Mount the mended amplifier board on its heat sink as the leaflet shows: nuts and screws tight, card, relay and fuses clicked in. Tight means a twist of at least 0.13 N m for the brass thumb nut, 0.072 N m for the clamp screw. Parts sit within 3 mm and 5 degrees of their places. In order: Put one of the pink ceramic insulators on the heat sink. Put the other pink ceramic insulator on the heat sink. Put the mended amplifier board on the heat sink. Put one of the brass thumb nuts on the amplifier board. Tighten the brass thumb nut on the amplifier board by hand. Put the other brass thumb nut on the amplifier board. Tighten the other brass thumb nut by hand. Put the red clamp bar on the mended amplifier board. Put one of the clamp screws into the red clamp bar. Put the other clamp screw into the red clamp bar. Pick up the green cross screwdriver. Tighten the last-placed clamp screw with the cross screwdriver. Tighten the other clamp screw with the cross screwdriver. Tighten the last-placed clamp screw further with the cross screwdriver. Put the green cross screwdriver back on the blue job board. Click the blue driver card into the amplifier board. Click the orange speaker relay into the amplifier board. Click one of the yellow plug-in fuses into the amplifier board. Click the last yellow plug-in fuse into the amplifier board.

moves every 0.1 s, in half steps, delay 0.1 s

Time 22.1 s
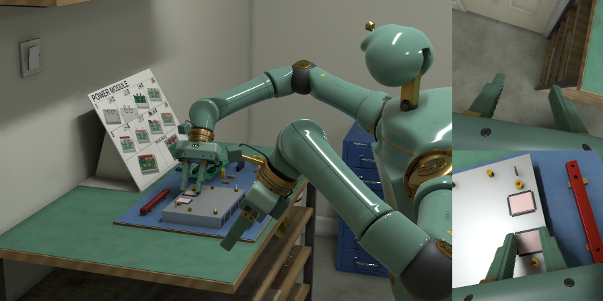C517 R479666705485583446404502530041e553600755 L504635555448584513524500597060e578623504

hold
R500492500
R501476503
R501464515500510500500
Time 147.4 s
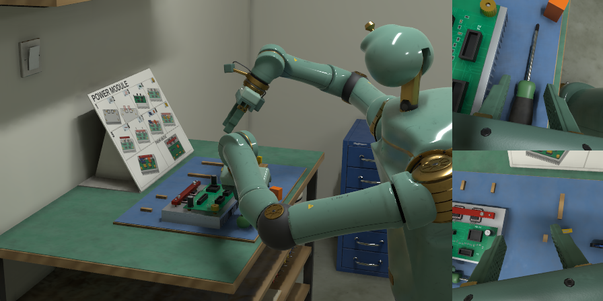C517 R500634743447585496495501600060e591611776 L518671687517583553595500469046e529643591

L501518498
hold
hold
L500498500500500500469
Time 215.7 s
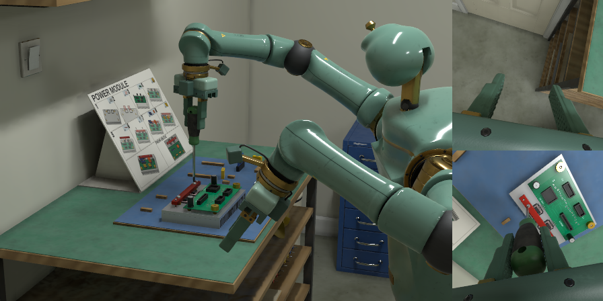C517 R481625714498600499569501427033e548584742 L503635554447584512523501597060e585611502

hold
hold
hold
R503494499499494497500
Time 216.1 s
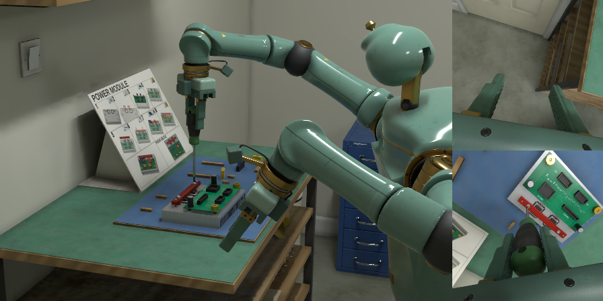C517 R481625715498600499559500419033e548584742 L503635554447584512523501597060e585611502

R503486499499480497500
R500484500500444500500
R498490499501410503500
R499498497502392501500
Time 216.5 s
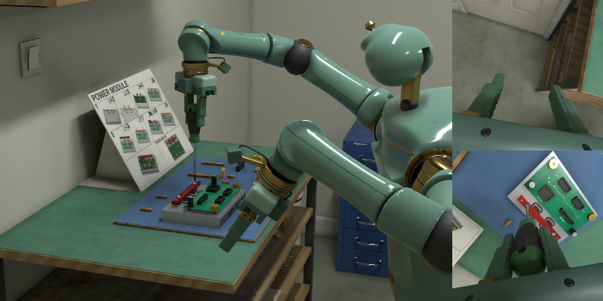C517 R481623714499600498580499439033e548583740 L503635554447584512523501597060e585611502

R499500497502388501500
R498498499500388500500
R498498499500390500500
R499500497499390502500
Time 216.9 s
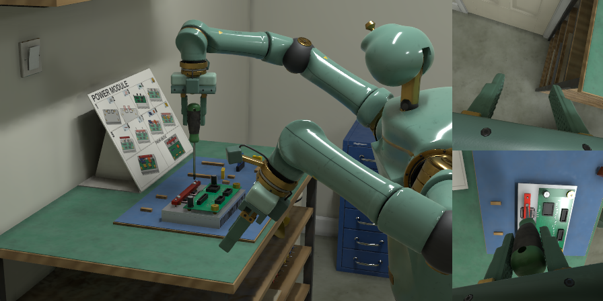C517 R480623714502600498599499517033e547581737 L503635554447584512523501597060e585611502

R499500497499388502500
R501498498502390501500
R501498498502390501500
R501500496500390500500
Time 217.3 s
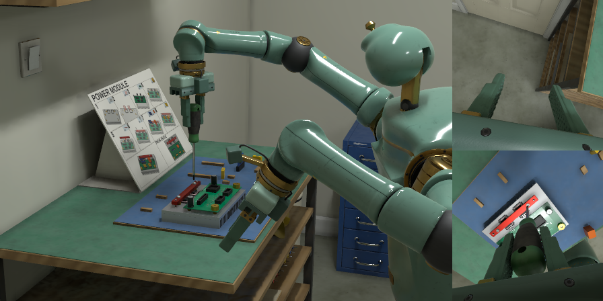C517 R480624714503600500556499583033e547580736 L503635554447584512523501597060e585611502

R501500498500388500500
R501500498500388500500
R503500497500390500500
R503500497500390500500
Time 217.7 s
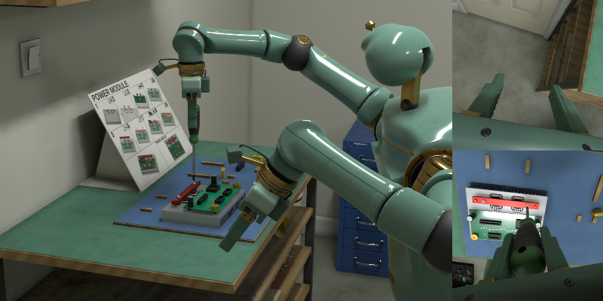C517 R480624713503600502467499595033e547579735 L503635554447584512523501597060e585611502

R503500499500398500500
R502506501500438500500
R502510501
R502508501498504499500
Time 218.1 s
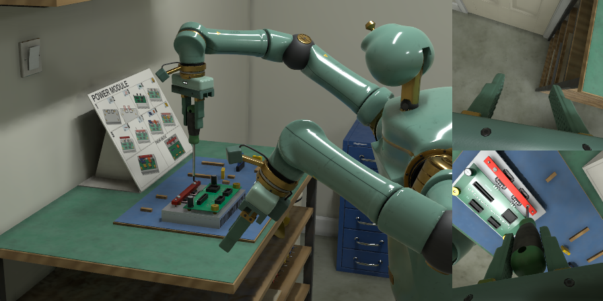C517 R480625713502600503427499569033e547579735 L503635554447584512523501597060e585611502

R500504500498516499500
R500504500500540500500
R500504500500564500500
R499504502498576499500
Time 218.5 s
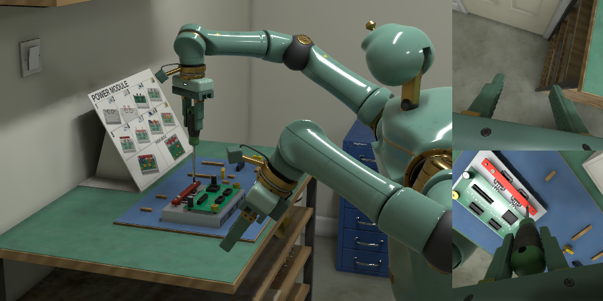C517 R480625713502600503442499582033e547580735 L503635554447584512523501597060e585611502

R501504503498580499500
R501504503498580499500
R502504501498574499500
R502504501499548497500
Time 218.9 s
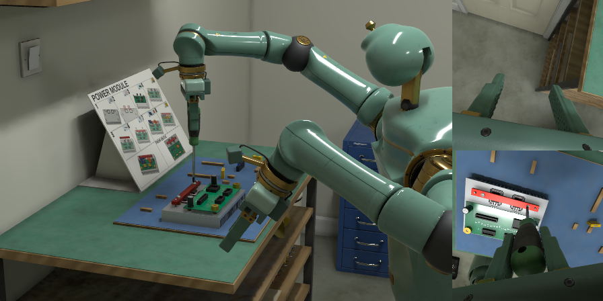C517 R480625713502600501495499600033e547581736 L503635554447584512523501597060e585611502

hold
hold
R502504501500502500500
hold
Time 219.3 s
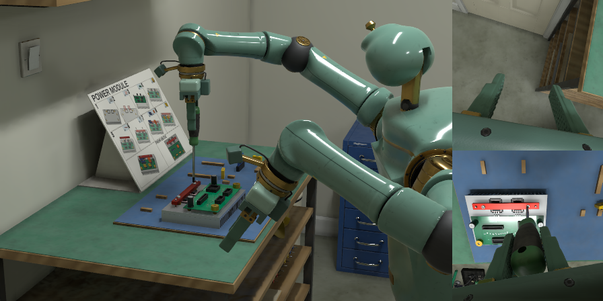C517 R480625713502600501509499600033e546581736 L503635554447584512523501597060e585611502

hold
R500504500499528497500
R502504501499556497500
R502504501498568499500
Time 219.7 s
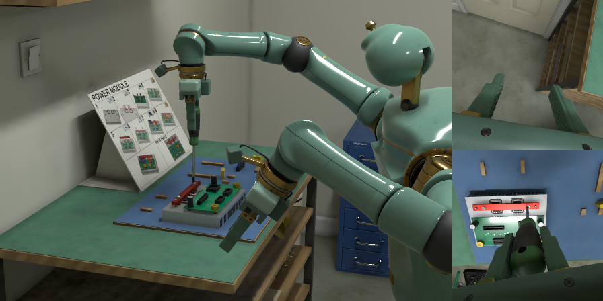C517 R480625713503600501528499596033e546581736 L503635554447584512523501597060e585611502

R502504501498568499500
R502504501498568499500
R502504501499564497500
R502504501499540497500
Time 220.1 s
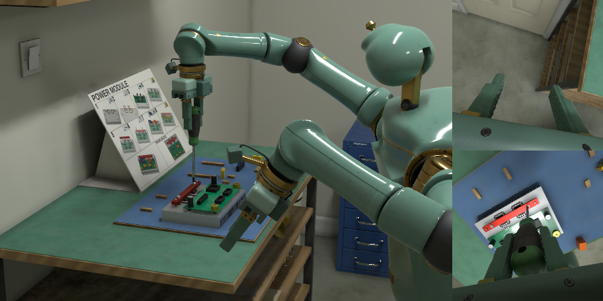C517 R480625714502600500565499576033e547582737 L503635554447584512523501597060e585611502

R502504501498516499500
hold
hold
R502504501499528497500
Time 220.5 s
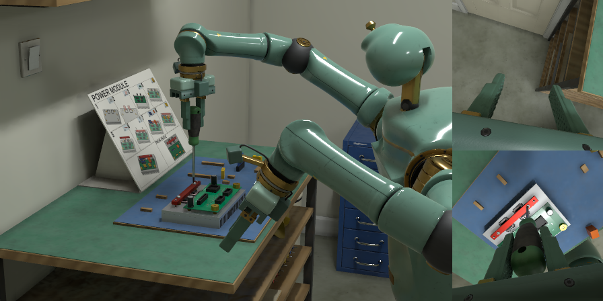C517 R480625714502600499574499568033e547582738 L503635554447584512523501597060e585611502

R502504501499556497500
R504504501498568499500
R504504501498568499500
R504504501499568497500e503500503
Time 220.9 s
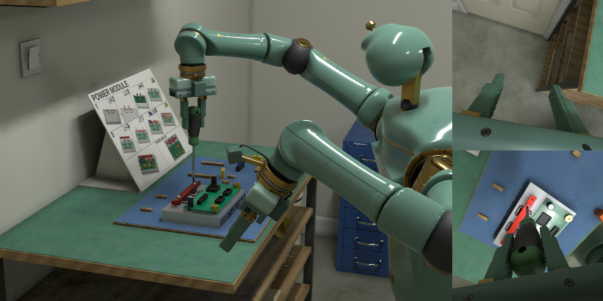C517 R480625714501600499593500536033e547583739 L503635554447584512523501597060e585611502

R502504501499564497500
R503504499499542497500
hold
hold
